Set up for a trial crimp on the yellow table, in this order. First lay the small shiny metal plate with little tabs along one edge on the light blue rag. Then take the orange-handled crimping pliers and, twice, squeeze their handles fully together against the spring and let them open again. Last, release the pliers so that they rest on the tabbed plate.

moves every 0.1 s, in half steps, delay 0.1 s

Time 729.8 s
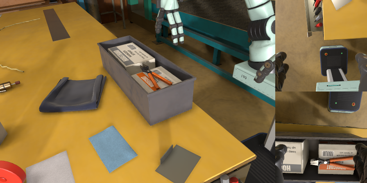C534 R529576479500600500539500408152t500408677i515590678m485590678e609498518 L595582360500600500461500592152t500592677i515409678m485409678e681493363

hold
R499502487499498502500t500504500i500497500m500497500
R500508467498496501500t500507500i500493500m500493500
R500514438497494503500t500510500i500490500m500490500
R498518413496492507500t500510500i500490500m500490500
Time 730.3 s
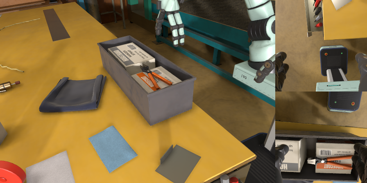C534 R529577472499600499542499409145t500415677i515583679m485583679e607498516 L595582360500600500461500592152t500592677i515409678m485409678e681493363

R500522397494490509500t500509500i500490500m500490500
R499524392494488509500t500507500i500490500m500490500
R499524392494488509500t500506499i500490499m500490499
R498524390494488509500t500506499i500490499m500490499
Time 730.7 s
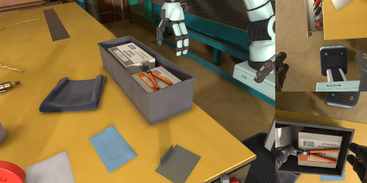C534 R529582452494600495548499412125t500425677i515572679m485572679e603499510 L595582360500600500461500592152t500592677i515409678m485409678e681493363

R498522390492488508500t500506500i500489500m500489500
R500522390491488510500t500507500i500489500m500489500
R499524392493488511500t500508500i500489500m500489500
R500524390494488509500t500509500i500489500m500489500
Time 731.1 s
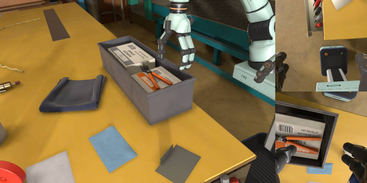C534 R529587429488599490555498417104t500432677i515559678m485559678e597502500 L595582360500600500461500592152t500592677i515409678m485409678e681493363

R498524388492488508500t500509500i500489500m500489500
R498524390491488510500t500509500i500488500m500488500
R497526392491488510500t500509500i500488500m500488500
R495530393491488510500t500509500i500488500m500488500
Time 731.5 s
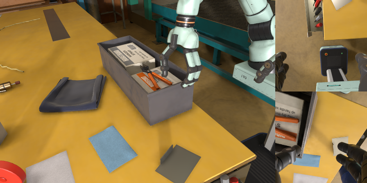C534 R528593402483597484564498423077t500444677i515544678m485544678e591509484 L595582360500600500461500592152t500592677i515409678m485409678e681493363

R489544398493486511500t500509500i500488500m500488500
R483558409493486511500t500510500i500488500m500488500
R478574424491486510500t500511500i500495500m500495500
R471588443491488510500t500511500i500495500m500495500
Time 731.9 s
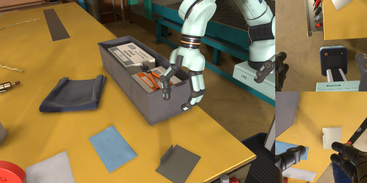C534 R525605382479595478571499430052t500456677i515531678m485531678e585518471 L595582360500600500461500592152t500592677i515409678m485409678e681493363

R469596461492490508500t500511500
R470598472494490509500t500503500i500499500m500499500
R478584482t500505499i500494499m500494499
R489564493497496503500t500502500i500499500m500499500
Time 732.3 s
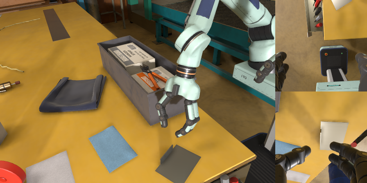C534 R520624374476593473576500435041t500465677i515529678m485529678e579528465 L595582360500600500461500592152t500592677i515409678m485409678e681493363

R496538501t500505500
R499516504498500501500t500502500i500499500m500499500
Rt500507498i500495499m500495499
Rt500502500i500501500m500501500
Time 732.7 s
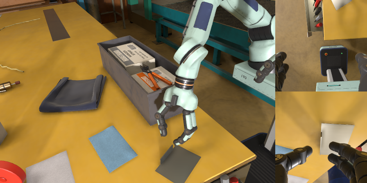C534 R519629374476593471576500435034t500469676i515526678m485526678e577530465 L595582360500600500461500592152t500592677i515409678m485409678e681493363

R500500500t500499500i500501500m500501500
R495508497t500500501i500498501m500498501
R490520491t500504501
R485532486498498501500t500504500i500496500m500496500
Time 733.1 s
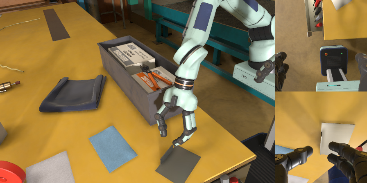C534 R518630374476593471576500435032t500470676i515525678m485525678e577530464 L595582360500600500461500592152t500592677i515409678m485409678e681493363

R484540483t500505500i500495500m500495500
R485540486t500505500i500495500m500495500
R487536488i500495500m500495500
R490530491t500505500i500495500m500495500
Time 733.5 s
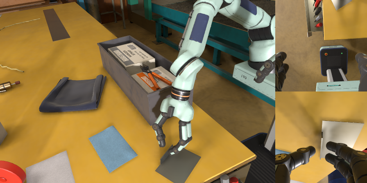C534 R515638370475592470577500436021t500477677i515520678m485520678e574537461 L595582360500600500461500592152t500592677i515409678m485409678e681493363

R494528492t500505500i500495500m500495500
R495518495t500505500i500495500m500495500
Rt500505500i500495500m500495500
Rt500505500i500495500m500495500
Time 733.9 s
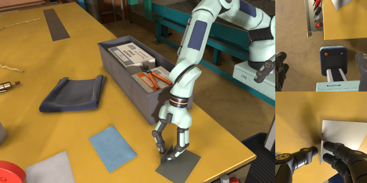C534 R514643369475592470577500436008t500483677i515514678m485514678e573541458 L595582360500600500461500592152t500592677i515409678m485409678e681493363

R498504501t500505500i500495500m500495500
Rt500505500i500495500m500495500
Rt500505500i500500501m500499500
Rt500504498i500497499m500496498
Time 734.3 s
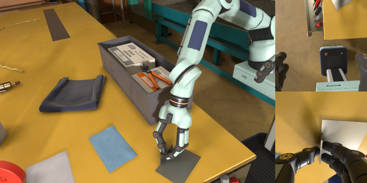C534 R514643369475592470577499436000t500487677i515510678m485510679e573541458 L595582360500600500461500592152t500592677i515409678m485409678e681493363

Rt500511494i500492496m500490495
Rt500517491i500485493m500484493
Rt500518490i500485493m500484492
R499494502t500518491
R499484502m500485493
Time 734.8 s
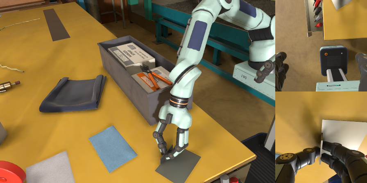C534 R514643369475592470577499436000t500489676i515509677m485509678e573542458 L595582360500600500461500592152t500592677i515409678m485409678e681493363

R498468499t500515493i500488495m500487495
R500454500t500512495i500490497m500490496
R500450500t500513494i500490496m500488495
R500448500i500489495
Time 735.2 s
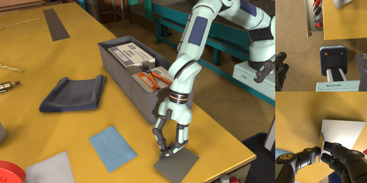C534 R514637369475592470577500436000t500489676i515509678m485510678e574538460 L595582360500600500461500592152t500592677i515409678m485409678e681493363

R500456500t500514493i500487494m500485493
R502466499t500516492i500486493m500484492
R502480501t500517492i500485493m500483492
R500490500
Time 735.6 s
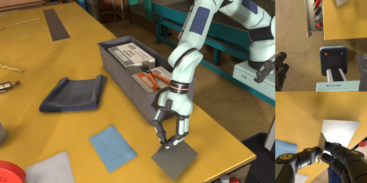C534 R514629369475592470576500436000t500489675i515509678m485510678e576535461 L595582360500600500461500592152t500592677i515409678m485409678e681493363

hold
hold
R498498501
R483496508500506500500
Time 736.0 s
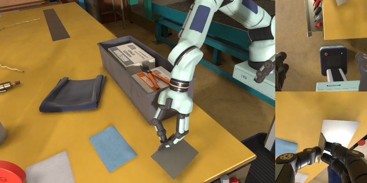C534 R514628369475592470577500436000t500489675i515509678m485510678e576535461 L595582360500600500461500592152t500592677i515409678m485409678e681493363

R465494516500510500500
R442490524498516501500
R425486532498522501500
R414484537500526500500
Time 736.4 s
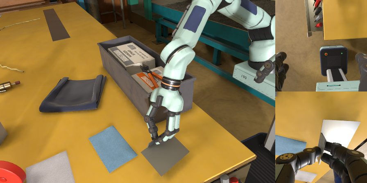C534 R504627373472592472570500429000t500489675i515509678m485510678e575537461 L595582360500600500461500592152t500592677i515409678m485409678e681493363

R409486540500526500500
R407486540499526502500
R411484539499526502500
R428486531499522502500
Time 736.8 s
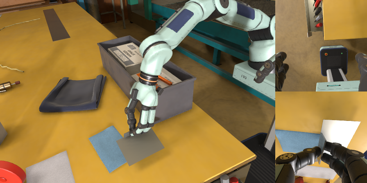C534 R482623383467592479553500415000t500489675i515509678m485510678e570548457 L595582360500600500461500592152t500592677i515409678m485409678e681493363

R444492525499518502500
R451496522499516502500
R455496523499516502500
R459502529499516502500
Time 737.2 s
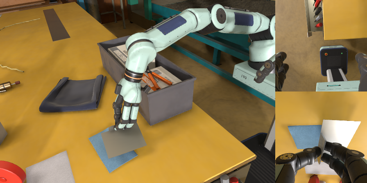C534 R471622388464592483542500409000t500489675i515509678m485510678e568560452 L595582360500600500461500592152t500592677i515409678m485409678e681493363

R465510532499516502500
R466514535499516502500
R472520534499516502500
R483532533500514500500
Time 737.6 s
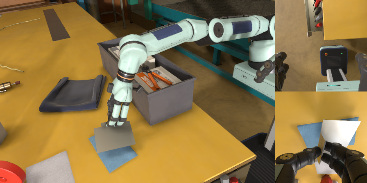C534 R465625394462591487533500405000t500489675i515509678m485510678e567568451 L595582360500600500461500592152t500592677i515409678m485409678e681493363

R492540531500512500500e486474538
R496544522500508500500e489482534
R497540510498506501500e491492518
R499536502
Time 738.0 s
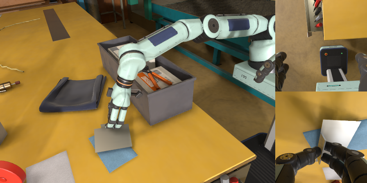C534 R463634400461591490525500403000t500489675i515509678m485510678e564566456 L595582360500600500461500592152t500592677i515409678m485409678e681493363

R498530499
R498528499
R498528499
R498518499
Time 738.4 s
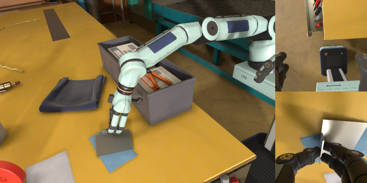C534 R463641400461591490524500403000t500489676i515509678m485509678e563569457 L595582360500600500461500592152t500592677i515409678m485409678e681493363

R498508499
hold
hold
Rt500516492m500486493
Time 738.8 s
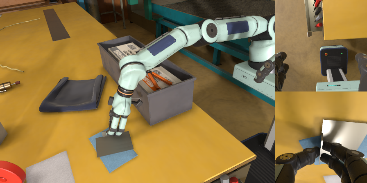C534 R462643400461591490524499403000t500489676i515509677m485508678e563571456 L595582360500600500461500592152t500592677i515409678m485409678e681493363

R500502500t500508497i500493497m500493497
Rt500499500i500500501m500500501
Ri500501500m500501500
R501496498i500501500
R501480498t500500499i500501499m500501499
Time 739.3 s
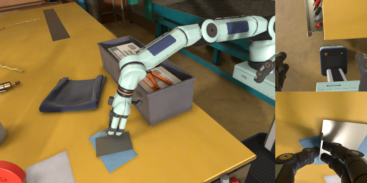C534 R462643400460591490524499403000t500486677i515509678m485509679e563571456 L595582360500600500461500592152t500592677i515409678m485409678e681493363

R500458500t500499500i500502500m500502500
R501432504500506500500t500495500i500506500m500506500
R506420508499516498500t500491500i500510500m500511500
R511422513495526497500t500489500i500512500m500513500
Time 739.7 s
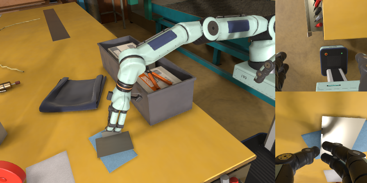C534 R462632400460591491521499402007t500483677i515513678m485512678e565566455 L595582360500600500461500592152t500592677i515409678m485409678e681493363

R516432519492532498500t500488500i500512500m500513500
R519442523492534498500t500488500i500512500m500512500
R520446520493536496500t500488500i500512500m500512500
R520448520495536497500t500489500i500512500m500512500
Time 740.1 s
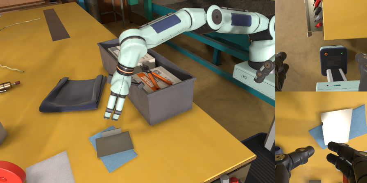C534 R466618404460592495498493400036t500469676i515528678m485527678e567554458 L595582360500600500461500592152t500592677i515409678m485409678e681493363

R520448520495536497500t500489500i500512500m500512500
R521448522493534496500t500493500
R523450524493534494500m500505500
R526454527493536494500
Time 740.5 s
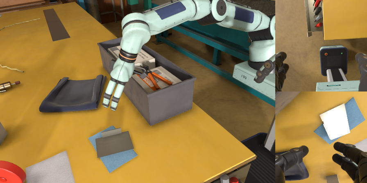C534 R469608408461592500475489404058t500458676i515539678m485539678e569548458 L595582360500600500461500592152t500592677i515409678m485409678e681493363

R533458525493536494500
R538460529496536493500
R543466534496534493500
R548474537494534490500
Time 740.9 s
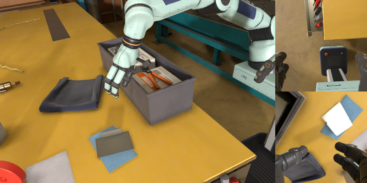C534 R476599414466594505450486415061t500457676i515541678m485541678e573539461 L595582360500600500461500592152t500592677i515409678m485409678e681493363

R558480540493534488500e519446540
R567488544493534486500e521444547
R574496548495532486500e526442550
R580500550496532484500e530444551
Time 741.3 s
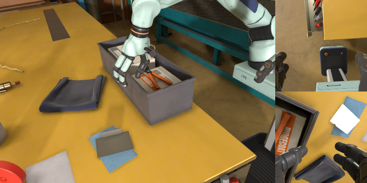C534 R488595422474596508429486431061t500457676i515541678m485541678e578527469 L595582360500600500461500592152t500592677i515409678m485409678e681493363

R584502551494532482500e530448551
R582504550494532482500
R575506546494528484500
R559504536497522487500
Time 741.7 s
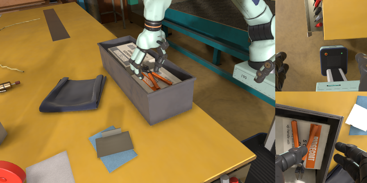C534 R508596434488599508412493453061t500457676i515541678m485541678e587512484 L595582360500600500461500592152t500592677i515409678m485409678e681493363

R539502525498516491500
R520502511500508494500
hold
hold
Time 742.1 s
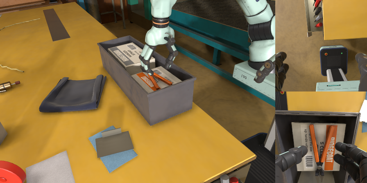C534 R515596439493600507408497461061t500457676i515541678m485541678e589510487 L595582360500600500461500592152t500592677i515409678m485409678e681493363

hold
R494512515t500502500i500499500m500498500
R486524531
R478534544t500506499i500496500m500496499
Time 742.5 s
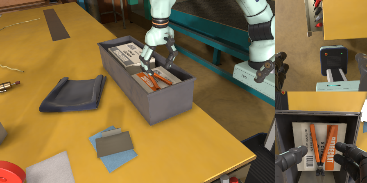C534 R514598441494600508408498461060t500458677i515541678m485541678e588511488 L595582360500600500461500592152t500592677i515409678m485409678e681493363

R478540544t500501500i500500501m500499500
R486540529i500499500
R495534513
R499528504
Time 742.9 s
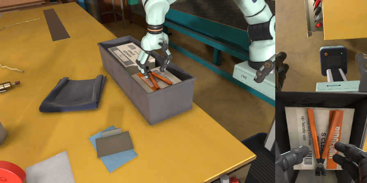C534 R510606448494600507408498461057t500460676i515540678m485539678e585512491 L595582360500600500461500592152t500592677i515409678m485409678e681493363

R500522500
R500512500
hold
R500504500
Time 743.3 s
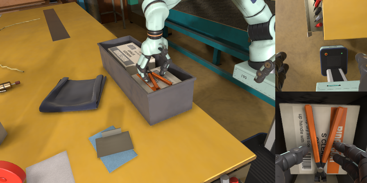C534 R510609449495600507408498461057t500460676i515539678m485539678e584513490 L595582360500600500461500592152t500592677i515409678m485409678e681493363

hold
Rt500501500i500499500m500498500
Rt500504500i500496500m500495500
hold
Rt500505500i500496500m500495500
Ri500496500m500495500
Rt500505500i500496500m500495500
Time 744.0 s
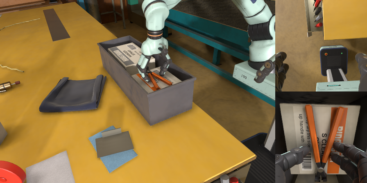C534 R510609449495600507408498461051t500462676i515536678m485534678e584513490 L595582360500600500461500592152t500592677i515409678m485409678e681493363

Rt500505500i500496500m500495500
Ri500500501m500495500
Rt500505500i500501500m500495500
Rt500505500m500499500
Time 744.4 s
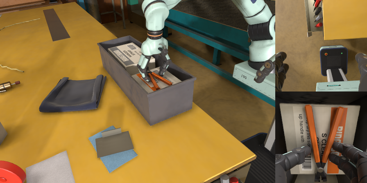C534 R510609449495600507408498461044t500465676i515534678m485529678e584513490 L595582360500600500461500592152t500592677i515409678m485409678e681493363

Rt500505500
Rt500505500m500501500
Rt500505500
Rt500505500
Rt500506500
Rt500504499i500497500m500496499
Rt500512496i500491498m500489497
Rt500519493i500485497m500483495
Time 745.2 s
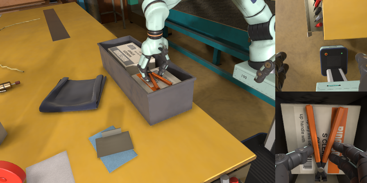C534 R511609449495600508408498461039t500471677i515535678m485530678e584513490 L595582360500600500461500592152t500592677i515409678m485409678e681493363

R498502499t500520492i500485496m500484495
R500490500t500517494i500487497m500484495
R500476500
R500466500
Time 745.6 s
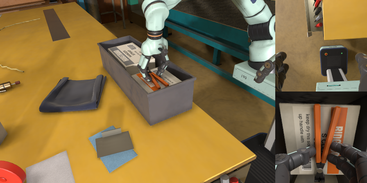C534 R510609449495600507408498461027t500477675i515529677m485524677e584513490 L595582360500600500461500592152t500592677i515409678m485409678e681493363

R501468498
R501478498
hold
hold
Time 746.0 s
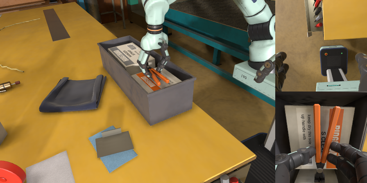C534 R510604448494600507408498461027t500477675i515529677m485524677e586512491 L595582360500600500461500592152t500592677i515409678m485409678e681493363

hold
R502508501
R500520500
R500528500
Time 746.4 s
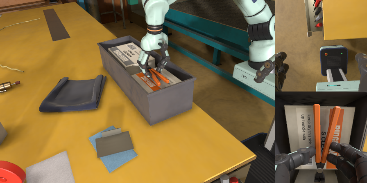C534 R510606449494600507408498461027t500477675i515529677m485524677e585512491 L595582360500600500461500592152t500592677i515409678m485409678e681493363

R502524501
R502512501
hold
hold
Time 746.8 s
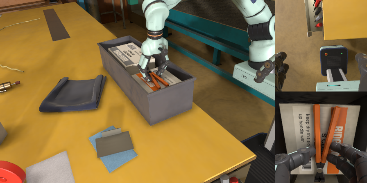C534 R510609449494600507408498461027t500477675i515529677m485524677e585513490 L595582360500600500461500592152t500592677i515409678m485409678e681493363

R500500500
R500502500t500512496i500491498m500488497
Rt500504499i500497499m500496499
Rt500499500i500501500m500501500
hold
Rt500499500i500501500m500501500
Rt500499500
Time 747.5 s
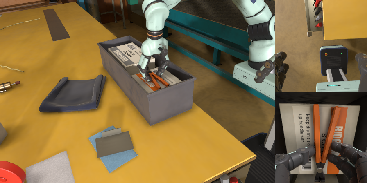C534 R510609449494600507408498461031t500475676i515531677m485526678e585513490 L595582360500600500461500592152t500592677i515409678m485409678e681493363

Rt500497500i500503500m500502500
Rt500492500i500506500m500506500
Rt500490501i500507501m500508500
Rt500490501i500507501m500506500
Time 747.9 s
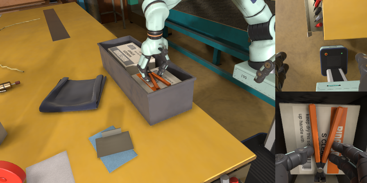C534 R510609449494600507408498461040t500470675i515535677m485530678e585513490 L595582360500600500461500592152t500592677i515409678m485409678e681493363

Rt500492501m500502500
Rt500493501i500505501
Rt500499501i500498501
Rt500501500i500496500
Rt500502500i500495500
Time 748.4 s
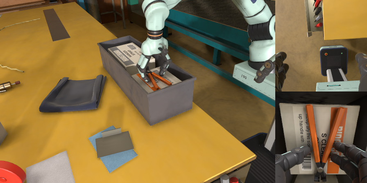C534 R510609449494600507408498461051t500463676i515539678m485534678e585513490 L595582360500600500461500592152t500592677i515409678m485409678e681493363

Rt500503500i500497500m500498500
Rt500510498i500493499m500492499
Rt500518495i500487497m500486497
Rt500520494i500483496m500484496
